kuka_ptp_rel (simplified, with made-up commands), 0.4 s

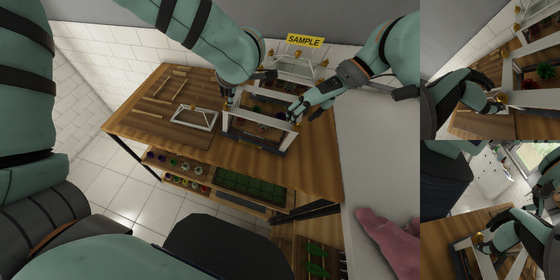R joints 77 49 -43 90 147 -110 -20, 486 -102 182, 0 0 -100, -41 91 0, 36, tips 13 15 104, 18 63 105, 4 63 105. L joints 139 46 -122 113 109 -79 144, 510 118 182, 0 0 -100, -84 -54 0, 36, tips 13 -15 105, 19 -63 105, 5 -63 105. Torso joints 205. Base. Head 20 47. Camera 156 27 494, 50 23 -83, 34 -94 -6

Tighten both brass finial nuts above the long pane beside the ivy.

R: PTP_REL {A1 -3.50, A2 -1.16, A3 0.09, A4 0.33, A5 -3.75, A6 1.71, A7 -2.47}
R: GRIP(22.5)
R: SET_thumb({thumb_x -0.1, thumb_y 6.1, thumb_z 0.0})
R: SET_index({index_x 0.0, index_y -4.3, index_z 0.0})
R: SET_middle({middle_x 0.0, middle_y -2.9, middle_z 0.1})
L: PTP_REL {A1 -3.09, A2 -2.17, A3 -0.94, A4 0.33, A5 -4.25, A6 1.70, A7 3.54}
L: GRIP(24.5)
L: SET_thumb({thumb_x 0.0, thumb_y -6.0, thumb_z 0.0})
L: SET_index({index_x 0.5, index_y 6.2, index_z 0.0})
L: SET_middle({middle_x 0.0, middle_y 6.0, middle_z -0.1})
